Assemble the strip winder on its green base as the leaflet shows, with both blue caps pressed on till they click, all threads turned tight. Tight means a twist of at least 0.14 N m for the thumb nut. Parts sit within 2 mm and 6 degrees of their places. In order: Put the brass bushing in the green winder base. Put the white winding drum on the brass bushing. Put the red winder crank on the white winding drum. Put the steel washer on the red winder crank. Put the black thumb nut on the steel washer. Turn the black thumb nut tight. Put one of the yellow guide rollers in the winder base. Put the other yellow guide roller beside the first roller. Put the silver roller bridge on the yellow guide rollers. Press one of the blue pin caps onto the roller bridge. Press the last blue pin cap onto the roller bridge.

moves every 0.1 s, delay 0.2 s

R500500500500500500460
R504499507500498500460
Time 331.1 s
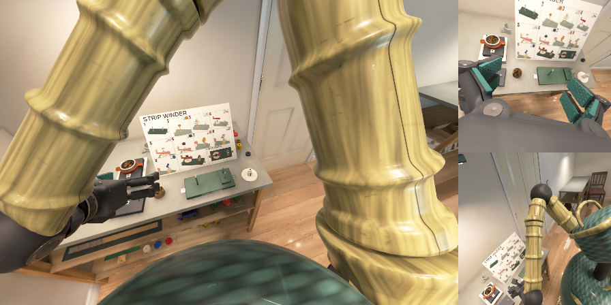C545 R436585309498566575600501502112e515476323

R511497519500496500460
R519495533499493500460
R525493542499491499472
R527492546499490499500
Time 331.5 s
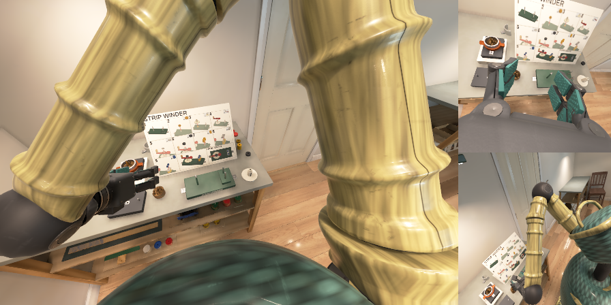C545 R440584317493566575600501508056e526476328

R527492546499489500500
R527493546499489500500
R527494547499489500500
R527494547499490499500
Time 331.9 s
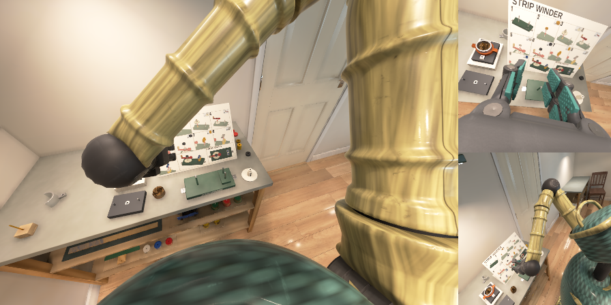C545 R452580338482567572597500524044e556480338

R527494546499490499500e571526509
R526495546499489500500
R527495547500489500500
R527496547500490500500
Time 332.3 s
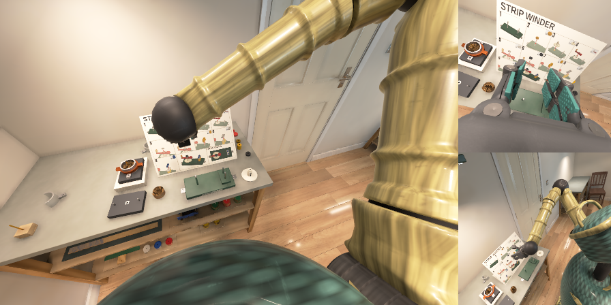C545 R463578359471569567592500540044e588491343

R526497546499490500500
R526497547499489499500
R527497547499489499500
R527498547499490500500
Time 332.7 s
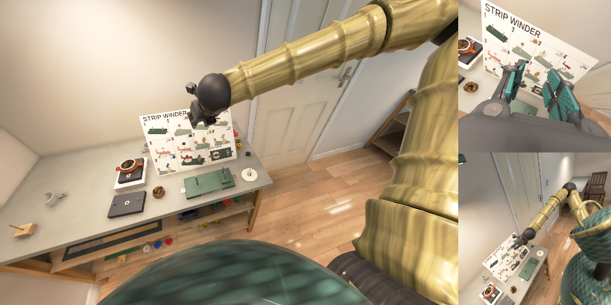C545 R475576380462570561584499554044e612503341

R527499547500490500500
R527500547500489500500e530526495
R526500547499489500500e525525497
R527501547499489500500e519523498
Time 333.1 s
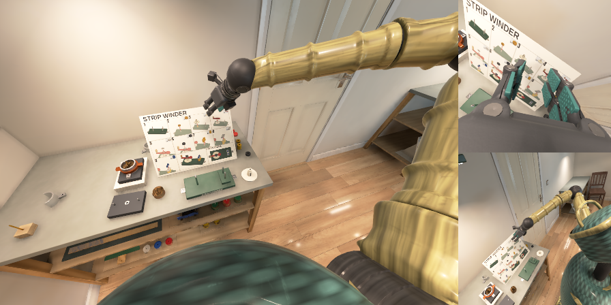C545 R485576398454570554576499565044e624511338

R526501547500490499500e515524501
R526501546500490499500
R526502546500489499500
R523501540500491500500
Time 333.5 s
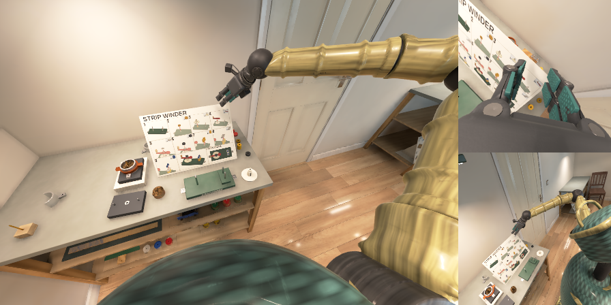C545 R498576422446572544563500578044e634525338

R517501530500493500500
R509500517500496500500
R502499507
hold
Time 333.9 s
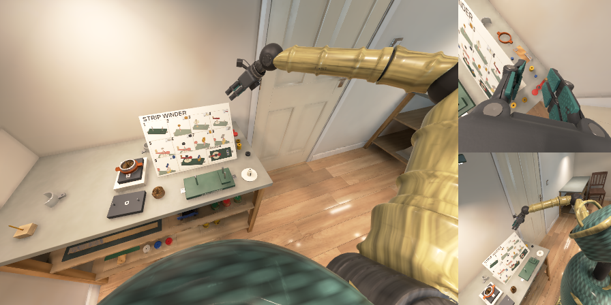C545 R506577435441572537554501584044e635532341

R499499499
hold
hold
hold
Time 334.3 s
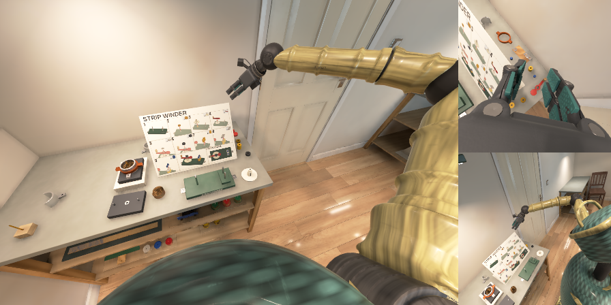C545 R506576436442572538554500584044e635532341

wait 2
R502488499500501500530
R507482499500502499500
R517500499498507498500
R525527499497512497500
R522543500497514497500
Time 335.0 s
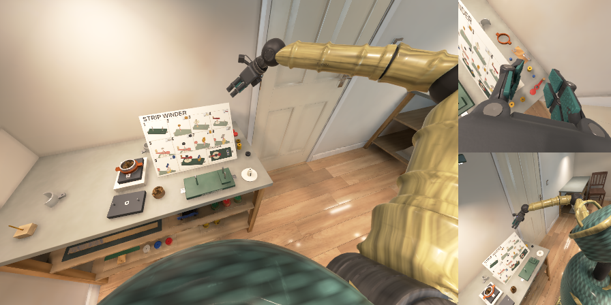C545 R508572436443572539557500582072e636530339

R514548500497514497500
R507546499497512497500
R504542499497511496500
R504541499498510497500
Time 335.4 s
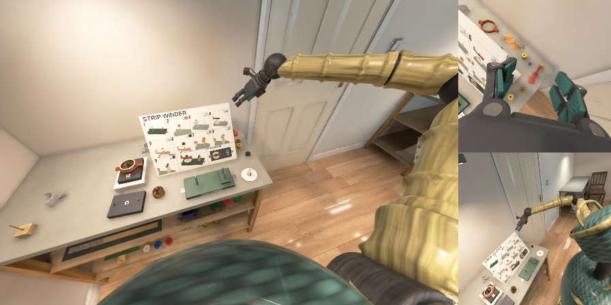C545 R516588436453576545571501571074e637530338

R504542500498510497500e492506510
R502545499498510497500
R500547499498509498500
R498548499499507499500
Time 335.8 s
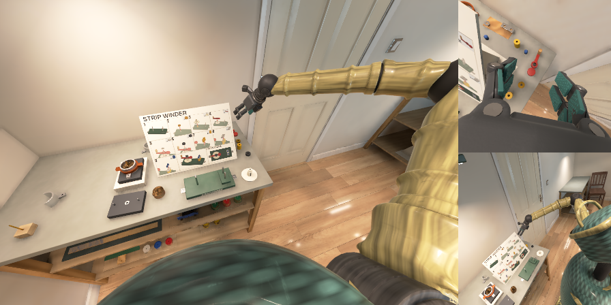C545 R518610436465580549582501557074e633532343

R498545499499505499500
R498536499
R499525499500501499500
R499513499
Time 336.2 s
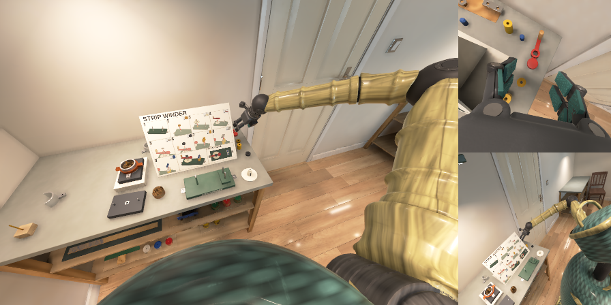C545 R518630436471582550587500549074e628538349

hold
hold
hold
hold
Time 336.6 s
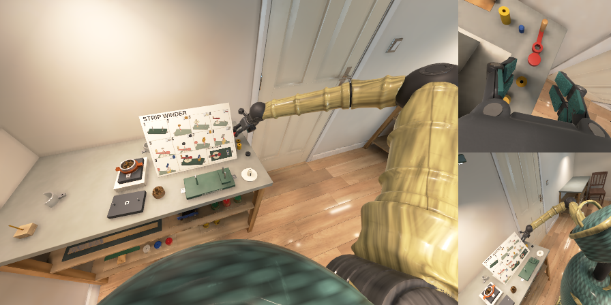C545 R518635436472582550587500549074e627539350

R495508498500500500470
R489517497
R487524498
R488525498
R492519498
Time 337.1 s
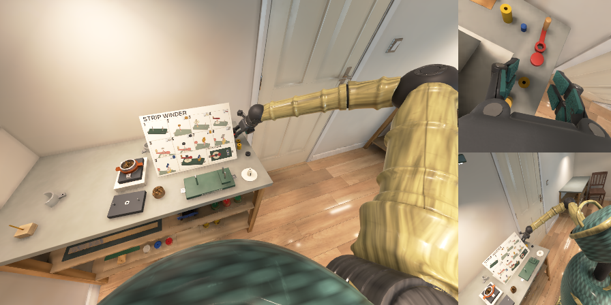C545 R515640435472582550587500549045e624542353

R497512499
R499506499
hold
hold
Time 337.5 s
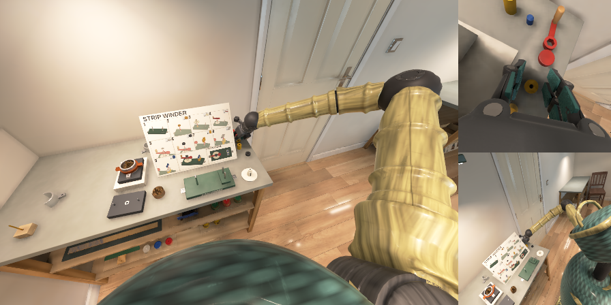C545 R512647435472582550587500549044e621545355

hold
R500499500500500500471
hold
hold
hold
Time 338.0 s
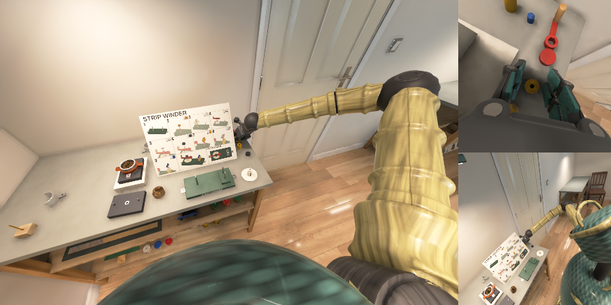C545 R512648435472582550587500549039e621545355

hold
hold
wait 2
R501488497e505497496
R503475493e512491490
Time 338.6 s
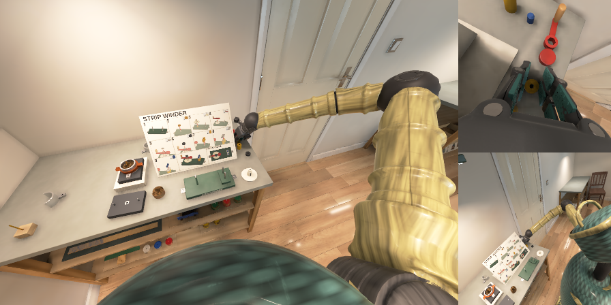C545 R512648435472582550587500549027e621545355

R509468481
R514467470
R515469463
R512472459499499500500
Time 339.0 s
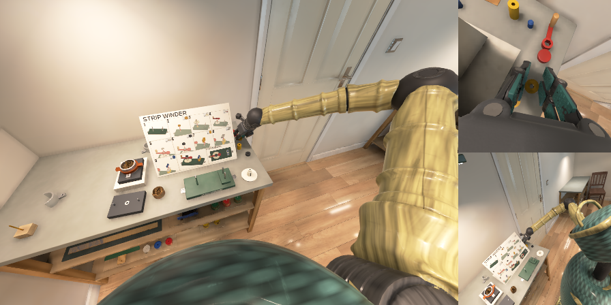C545 R516636427472582551587500549027e630540348

R503476456
R493479454499499500500
R483484455499498500500
R477487456499497500500
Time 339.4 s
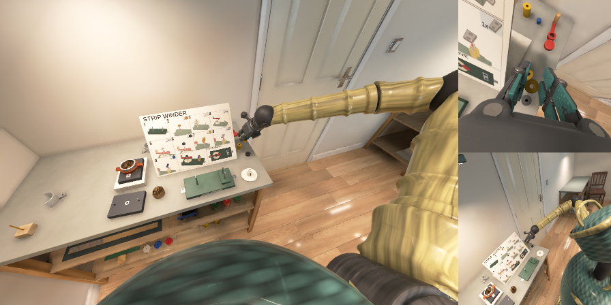C545 R518625408471582550587500550027e639536339

R472490457500497500500
R468491459500497500500e482490511
R465494461499497499500e476490516
R463496463499497500500
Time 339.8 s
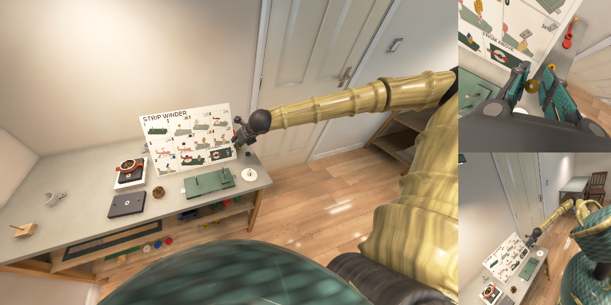C545 R507620390469582549585500553027e635531340

R463496463500497500500
R463495463500497500500
R463496463500497500500
R463497464500496500500
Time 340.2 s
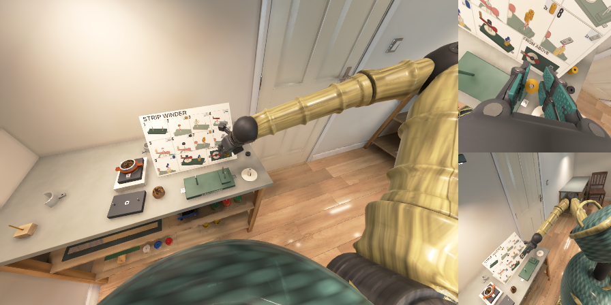C545 R491618373468582547582500557027e621526348

R464498464500495501500
R464498463499495500500
R464499464500494500500
R466503467500494500500e459499517
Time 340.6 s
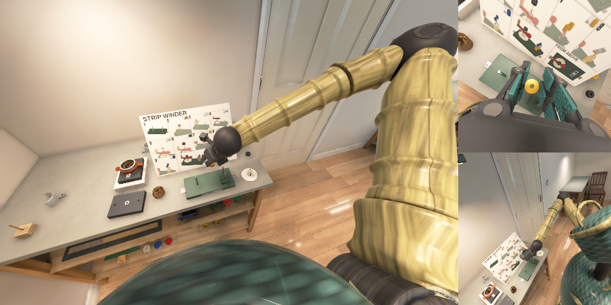C545 R478617359465582546579500561027e607521354

R478511478500495501500e472508514
R491516490e484512510
R498512497e495509506
Re500504502
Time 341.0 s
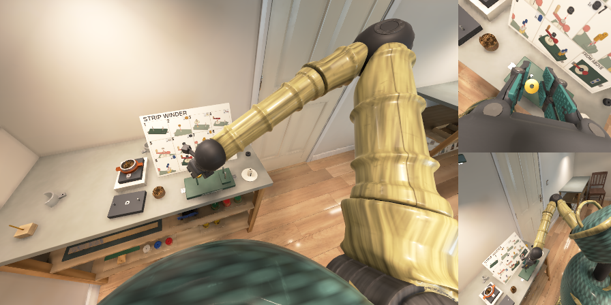C545 R466621347462582543575500567027e588522362

hold
hold
hold
hold
R500500500
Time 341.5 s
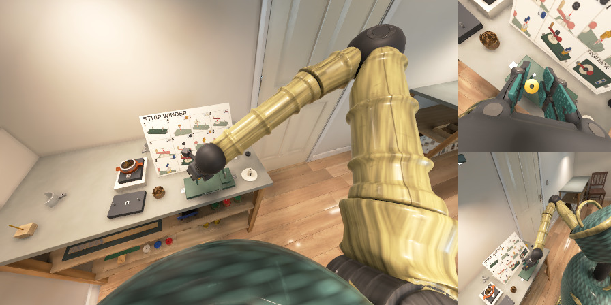C545 R466622347461582543574500567027e588523362

hold
R501500501
hold
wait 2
R493500506
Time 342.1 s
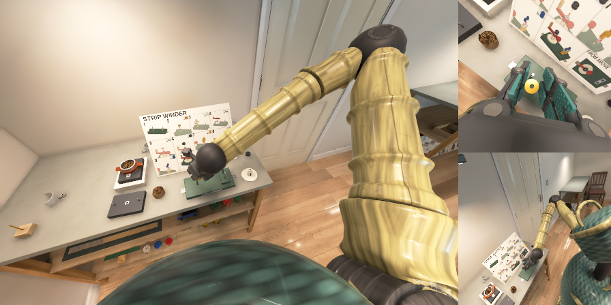C545 R466622347461582543574500567027e589523362

R488500512
R488503512
R492505508
R496506504500500500500
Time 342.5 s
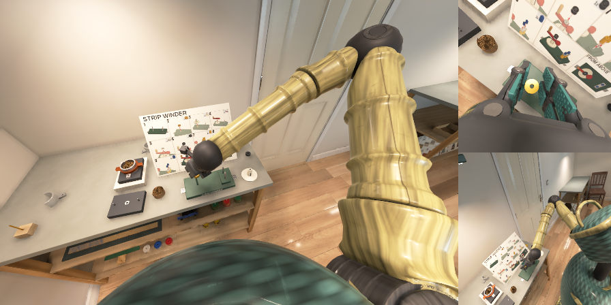C545 R462623351462582543574500567027e586523363

R499507501
R499507500
R500506500
hold
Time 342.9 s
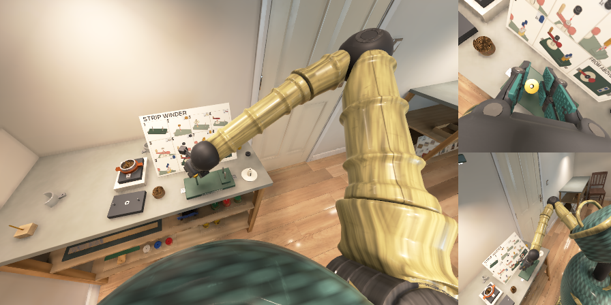C545 R461626352462582543574500567027e584525365

hold
hold
R500511499
R500524499
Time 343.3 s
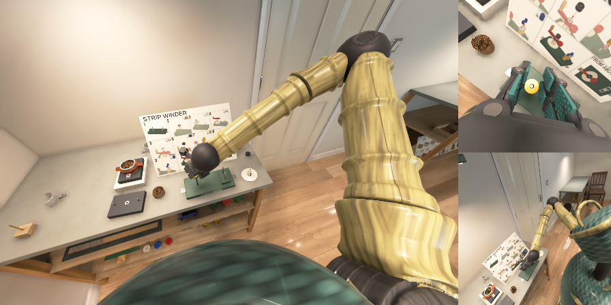C545 R461627352461582543574500567027e584526365

R499530500
R499531499
R500525499
R500519499
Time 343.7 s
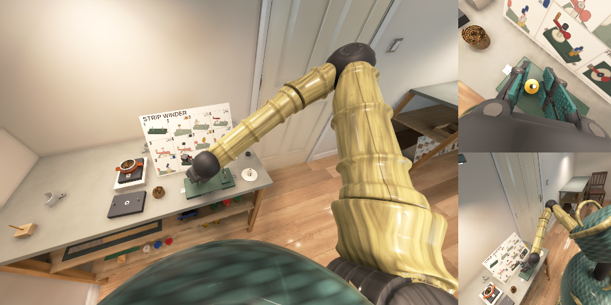C545 R461638352462582543575500567027e581535369

R500510499
hold
hold
hold
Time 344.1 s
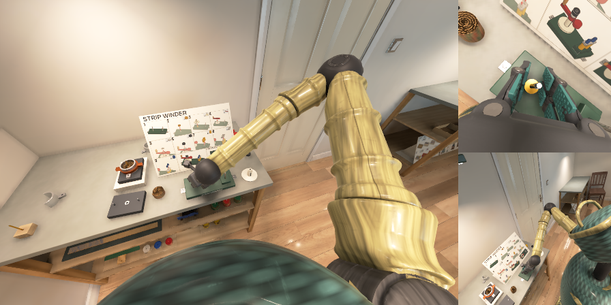C545 R461643352462582543575500567027e580539370

R500499499500500500513
hold
hold
hold
hold
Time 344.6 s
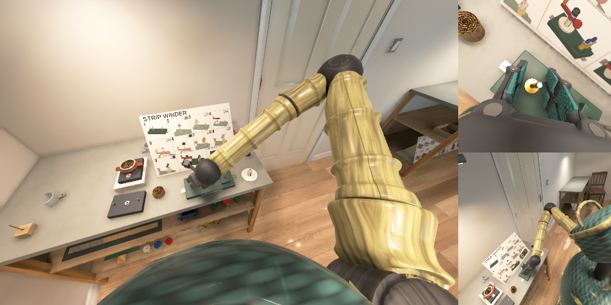C545 R461643352462582543575500567040e580539370

hold
R499487500
R500473500
R502460500
R506455502499502500500
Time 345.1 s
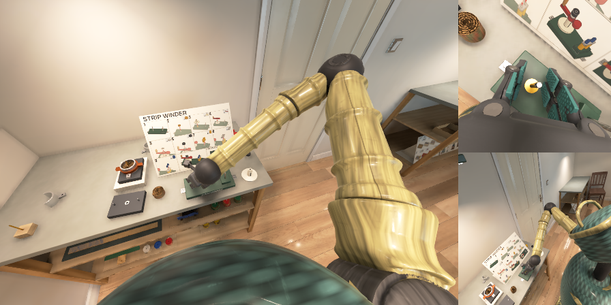C545 R461639352461582543575500567040e581534368

R520462506499507499500
R535474509498512499500e534483481
R545488512497516499500e540496484
R549499514497517499500e540503485
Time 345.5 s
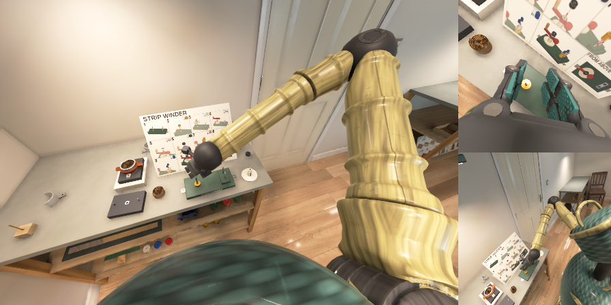C545 R465624353464582544577500563040e588523363

R549505515498518498500e538505486
R549505516498518498500e537507485
R550506517497518498500e538507483
R550507518497518498500e536509483
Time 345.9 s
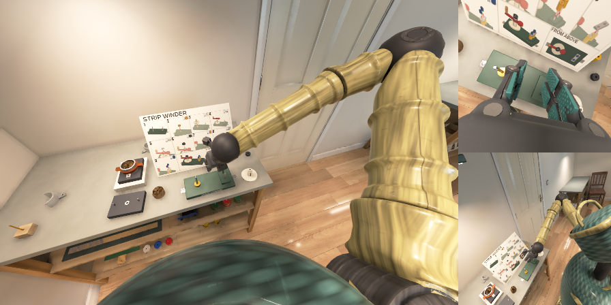C545 R488622360477585548592502540040e610524354

R549508517498519498500e534513484
R549510515498519498500e533512483
R548514513498518498500e530514484
R544517511498516498500
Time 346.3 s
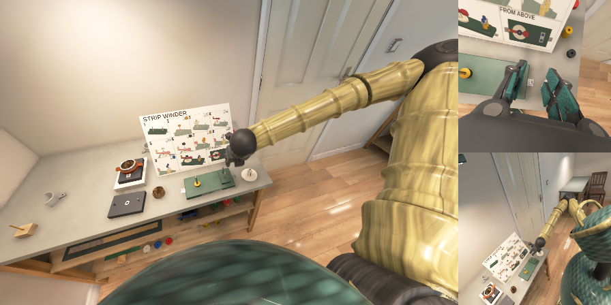C545 R510625367492587549599502514040e627530346

R528520506498511499500
R512521502499505499500
R503513500
R501505500
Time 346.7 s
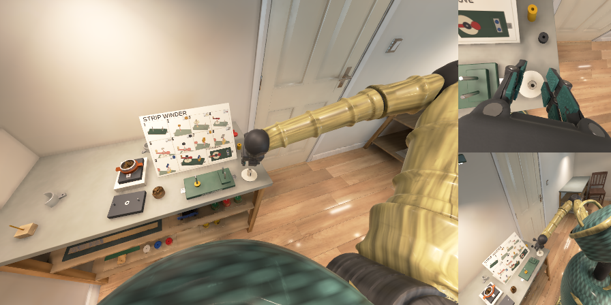C545 R525633371502589546600501495040e634536343

hold
hold
R499508500
R499516499
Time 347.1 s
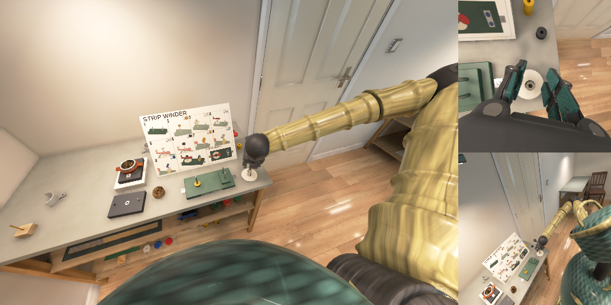C545 R525635372503588547600500494040e634536344

R499521499
R500521499500499500500
R500517499
R500512499
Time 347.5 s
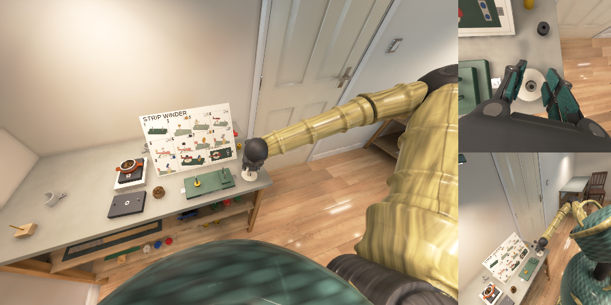C545 R525642371503588546600500494040e632540347

R499506500
hold
hold
hold
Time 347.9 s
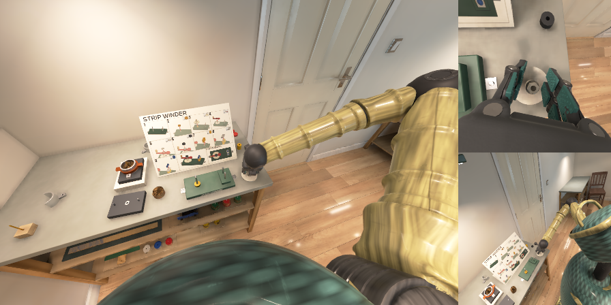C545 R525647371503588546600500495040e631542348

R500499500500500500471
hold
hold
hold
hold
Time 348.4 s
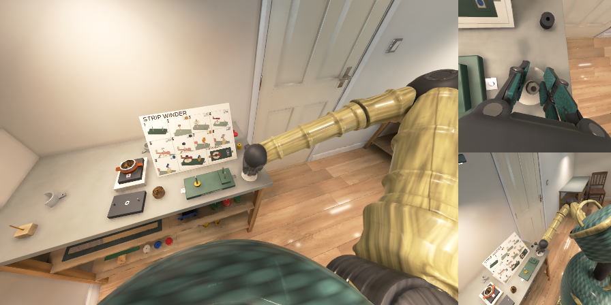C545 R525646371502589546600500495021e631542348

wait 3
R498488499500498500500
R496477499500495500500
R491473497500490500500
R486476495500485500500
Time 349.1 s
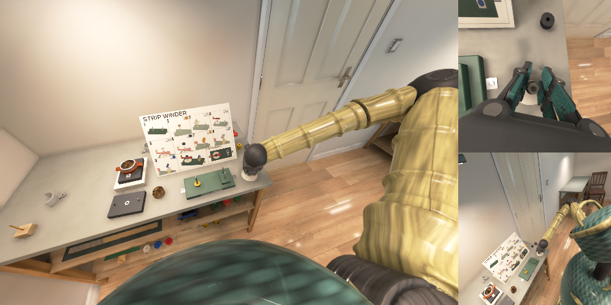C545 R525643371501588547600500497021e632539346

R484480495500483500500
R484483495500482500500
R483484495500482501500
R482483494500482501500e505494493
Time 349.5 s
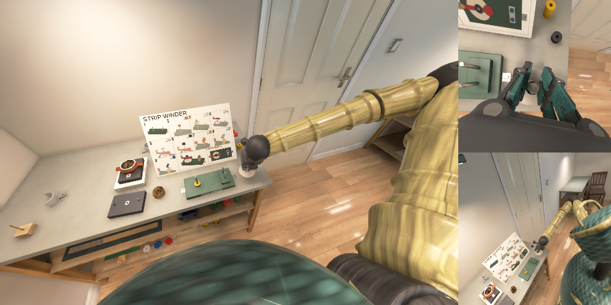C545 R519633369491588546598499519021e634533342

R479483492499482500500e500493497
R477483491499482500500e495490499
R473483490500482500500
R470483488500482501500
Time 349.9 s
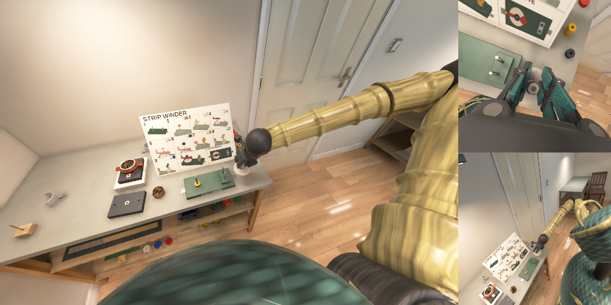C545 R511626366479588542589499545021e633529341

R465483485500482501500
R462483483499483500500
R462485482499483500500
R465488484500482501500
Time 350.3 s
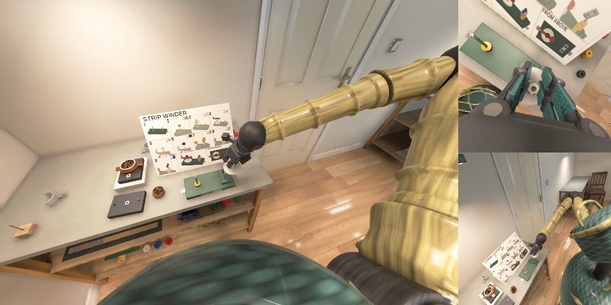C545 R497619360469588535574500568021e624521344

R471492486500482501500
R476496489499482501500
R479498491499482501500e491503507
R482500492500482500500e493506508
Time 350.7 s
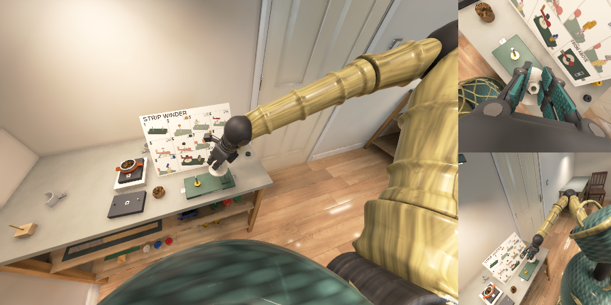C545 R483614353461588525553500585021e615517348

R486503493500482500500e494506507
R488504494499482501500
R489506495499482501500
R490510495500483500500
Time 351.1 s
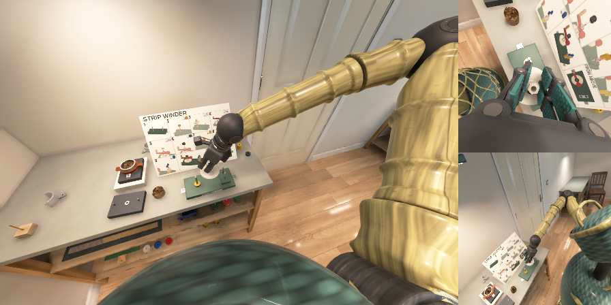C545 R476614350455588514528500596021e612519351

R493514497500489500500
R496517498500495500500
R499511499500498500500
hold
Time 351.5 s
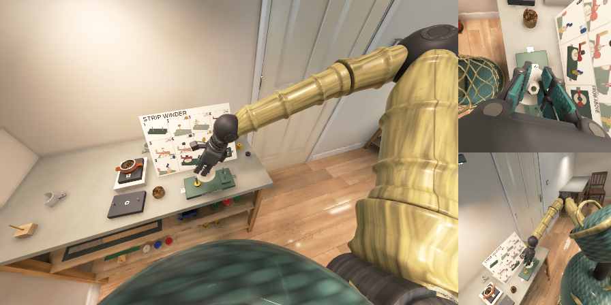C545 R472619348453588504508500600021e609524354

R500500499
hold
R498500500
R490499503
